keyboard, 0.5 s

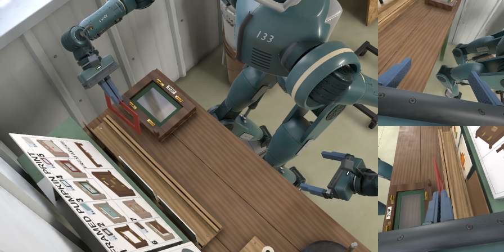R -318 1132 709, 47 67 -58, -68 -14 -72, 2. L 242 1202 487, -69 56 46, 59 7 80, 110. Base. Camera 1307, -8 88 47, 100 9 0

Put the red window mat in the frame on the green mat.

R> d46 f9 w56 k13 q7 j11 x2
